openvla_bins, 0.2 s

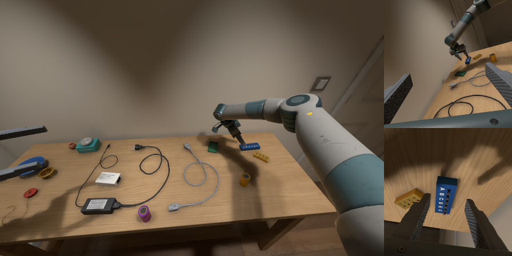R 301 75 862, 58 60 55, -12 -60 79, 60. L -469 55 431, 88 -23 41, 43 73 -53, 128. Base. Camera 1451, 0 -79 -61

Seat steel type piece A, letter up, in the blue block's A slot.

124 105 110 128 128 128 120 128 128 128 128 128 128 255 128 128 128
